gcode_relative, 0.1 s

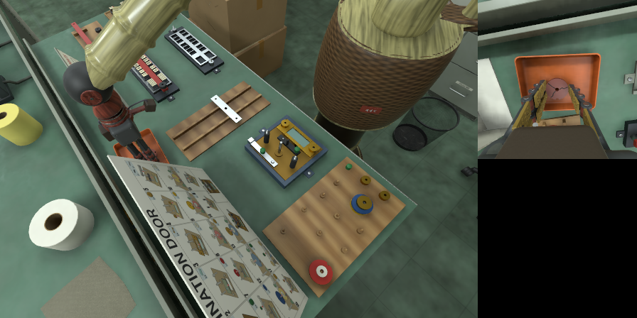R 521 -643 28, 0 1 -100, -69 -72 0, 49. Base. Camera 784 -268 635, -44 -15 -88, -24 97 -4

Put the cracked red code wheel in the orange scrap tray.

G91 G1 X-0.4 Y0.2 Z-0.3 A0.0 B0.0 C0.0 S60.0
